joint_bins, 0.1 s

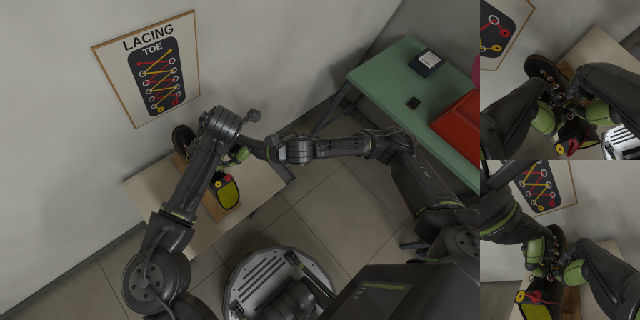R joints 60 44 -70 113 39 -46 110, 527 -29 177, 11 81 -57, 97 -22 -12, 0, tips 15 37 124, 16 54 126, 6 44 69, -10 41 61, -21 40 55. L joints 86 5 -78 68 67 -100 56, 527 0 176, -42 14 -90, -91 -3 42, 0, tips 18 -38 106, 19 -51 108, 6 -43 68, -9 -41 61, -21 -40 55. Torso joints 233. Base. Camera 314 153 800, 27 -34 -90, -62 -78 11

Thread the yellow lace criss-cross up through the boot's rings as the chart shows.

128 128 128 128 128 128 128 0 128 126 128 128 130 128 128 128 128 128 128 128 128 128 128 128 128 128 128 128 128 128 0 128 128 128 128 129 127 128 128 128 128 128 128 128 128 127 128 128 128 128
